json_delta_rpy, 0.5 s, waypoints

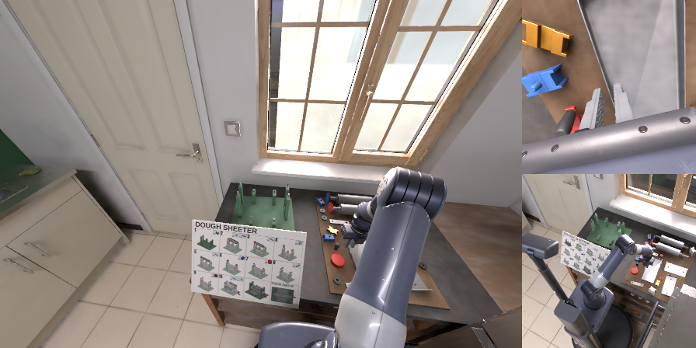R 503 -201 45, -1 1 -100, 5 -100 -1, 16. Base. Camera 28 162 798, 78 8 -61, 10 -99 0

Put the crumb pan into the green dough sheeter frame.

{"arm": {"position": {"x": 0.0, "y": 0.5, "z": -14.2}, "rotation": {"roll": -0.1, "pitch": -0.1, "yaw": 0.0}}, "base": {"forward": 0.1, "left": -0.1, "turn_left": 0.0}}
